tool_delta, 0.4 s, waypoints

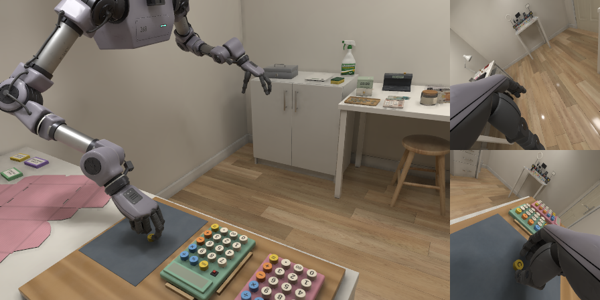R -243 538 682, 0 100 0, 89 0 -46, 28, tips 15 25 124, 22 68 126, 5 68 125, -11 40 66, -27 38 60. L 111 386 1452, 0 100 0, -92 0 40, 96, tips 15 12 123, 26 -105 124, 5 -106 125, -16 -106 122, -40 -102 103. Base. Camera 588, -3 42 91, 100 8 0

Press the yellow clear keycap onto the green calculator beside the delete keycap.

R500500511500500500499t500500500i500500499m500499500r500500500l500500500 L499500500500500500500 B500500500
